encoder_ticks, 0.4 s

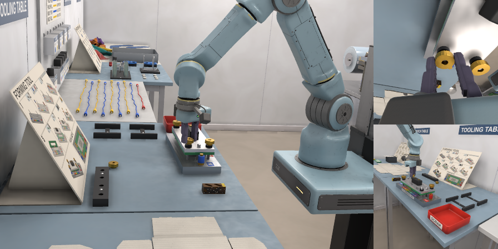R joints -20 30 -16 112 0 47 41, 521 61 91, 0 0 -100, -84 -54 0, 26. Torso joints 511. Base. Camera 748 1255 480, -18 -94 -27, -98 17 7
1822,2387,1863,3319,2051,2581,2514,26,511,0,0,2048

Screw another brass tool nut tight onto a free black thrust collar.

1714,2416,1694,3320,2177,2610,2962,0,511,0,0,2048
